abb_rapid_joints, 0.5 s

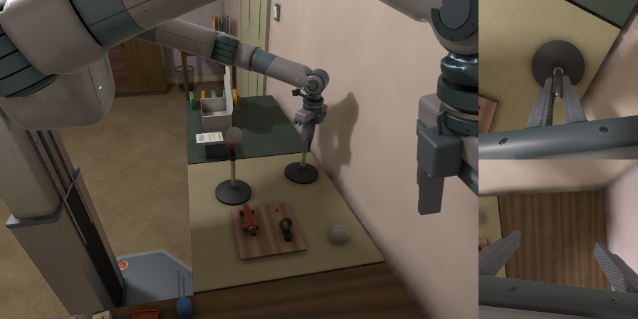R joints 110 -7 100 97 -92 -75 103, 601 -576 1231, 27 -10 -96, -24 -97 3, 128. L joints 69 13 -82 53 -109 80 162, 743 113 905, 0 0 -100, 86 52 0, 15. Torso joints 871. Base. Camera 320 -722 1494, 16 80 -58, 98 -20 0
T_ROB_R: MoveAbsJ [109.6,-7.2,99.7,97.4,-92.4,-74.8,103.3], vmax, fine, tool0;
T_ROB_R: g_MoveTo 128.0;
T_ROB_L: MoveAbsJ [68.7,13.0,-82.1,53.3,-108.6,80.0,161.6], vmax, fine, tool0;
T_ROB_L: g_MoveTo 15.1;
Set_torso [870.5];
Set_base [0.0,0.0,0.0];

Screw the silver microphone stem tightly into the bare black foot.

T_ROB_R: MoveAbsJ [109.6,-7.2,99.6,97.3,-92.4,-74.8,103.4], vmax, fine, tool0;
T_ROB_L: MoveAbsJ [70.5,13.3,-86.8,53.7,-105.1,77.7,95.5], vmax, fine, tool0;
T_ROB_L: g_MoveTo 0.0;
